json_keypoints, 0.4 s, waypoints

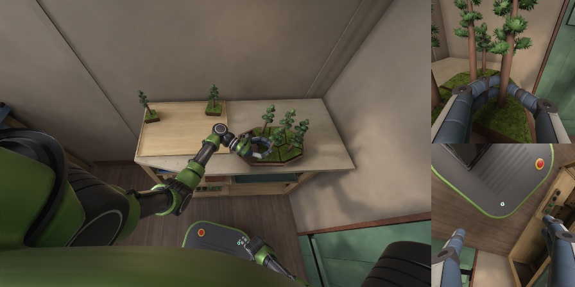R 116 -173 527, 13 16 -98, 63 75 20, 126, tips 0 -75 146, 12 74 147, -12 74 147. L 527 -127 946, 27 -96 -9, -96 -27 3, 10, tips 0 14 144, 12 -12 146, -12 -13 147. Camera 97 15 1626, 50 12 -86, 24 -97 0
{"right": {"points": [100.7, -192.1, 644.0, 70.0, -227.7, 511.5, 162.3, -118.5, 541.5], "thumb": [0.0, -74.9, 145.6], "index": [11.5, 73.7, 146.7], "middle": [-11.5, 73.7, 146.7]}, "left": {"points": [494.5, -11.9, 956.4, 512.6, -131.1, 946.3, 541.0, -123.0, 945.5], "thumb": [0.0, 13.9, 144.3], "index": [11.5, -12.1, 146.1], "middle": [-11.5, -13.3, 146.6]}}

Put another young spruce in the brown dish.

{"right": {"points": [99.0, -191.7, 644.4, 69.1, -227.0, 511.7, 161.9, -118.4, 542.3], "thumb": [0.0, -74.8, 145.6], "index": [11.5, 73.6, 146.8], "middle": [-11.5, 73.6, 146.8]}, "left": {"points": [494.3, -11.7, 955.8, 503.7, -133.2, 945.9, 549.3, -120.4, 944.6], "thumb": [0.0, 25.1, 144.7], "index": [11.5, -23.3, 146.5], "middle": [-11.5, -24.4, 147.0]}}
